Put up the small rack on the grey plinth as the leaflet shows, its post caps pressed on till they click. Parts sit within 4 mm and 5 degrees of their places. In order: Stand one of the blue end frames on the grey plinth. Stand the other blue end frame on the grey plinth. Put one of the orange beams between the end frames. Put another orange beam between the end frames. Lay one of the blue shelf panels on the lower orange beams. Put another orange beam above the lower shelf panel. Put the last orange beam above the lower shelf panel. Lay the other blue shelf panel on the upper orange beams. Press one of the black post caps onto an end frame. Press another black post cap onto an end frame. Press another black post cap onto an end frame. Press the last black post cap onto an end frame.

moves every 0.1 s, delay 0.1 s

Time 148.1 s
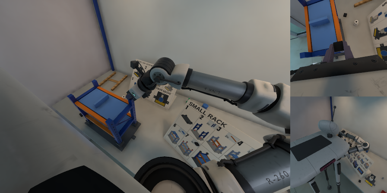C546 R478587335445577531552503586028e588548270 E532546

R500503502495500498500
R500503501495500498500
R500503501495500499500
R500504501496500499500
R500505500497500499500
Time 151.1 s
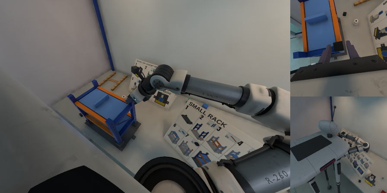C546 R478592335445576534552499586046e589549268 E532546

R509479494
R511476493
R509481495
R504489498
hold
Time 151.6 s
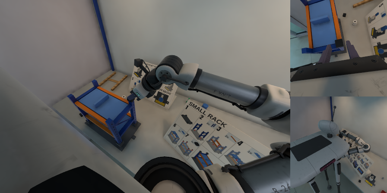C546 R482582332445576534552500586046e591550263 E532546

hold
R500500500
hold
B500505500
B500513500
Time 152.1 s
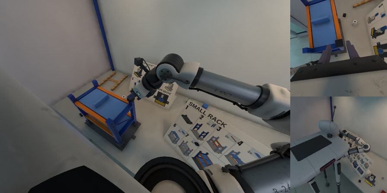C546 R482582332445576534552500586046e590550264 E532546

B500522500
B500529500
B501535499
B501537499
B501537499
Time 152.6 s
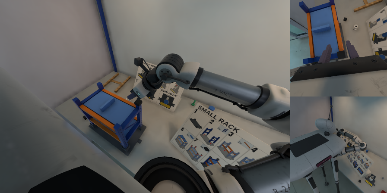C546 R482582332445576534552500586046e592550262 E532546

B500535500
B500530500
B500523500
B500514500
B500506500
